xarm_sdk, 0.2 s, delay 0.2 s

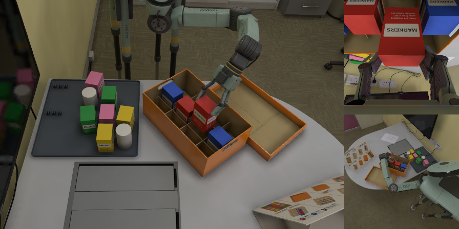R 767 -16 213, 18 -58 -79, 96 30 0, 75. Base. Camera 1389 -469 1098, -55 28 -79, 37 93 6
arm.set_servo_cartesian([766.6, -16.1, 213.5, 180.0, 37.4, 107.2])
arm.set_gripper_position(528)
base.move(0.0, 0.0, 0.0)

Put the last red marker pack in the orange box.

arm.set_servo_cartesian([766.1, -16.0, 136.5, 180.0, 37.4, 107.3])
arm.set_gripper_position(503)
base.move(0.1, 0.1, 0.0)
